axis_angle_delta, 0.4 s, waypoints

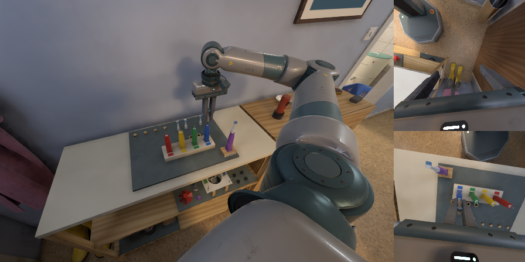R 448 -450 185, 0 0 -100, 40 92 0, 15. L 471 479 257, 0 0 -100, 0 100 0, 128. Base. Head -44 44. Camera 113 -57 604, 51 -50 -70, -70 -72 0

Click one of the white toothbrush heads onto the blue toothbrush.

right position: 0.0 0.0 -0.3; rotation: 0.02 -0.96 0.29 0.1; gripper: 0.0
left position: 0.0 0.0 0.0; rotation: -0.06 -1.00 0.03 0.1
base: 0.0 0.0 0.0
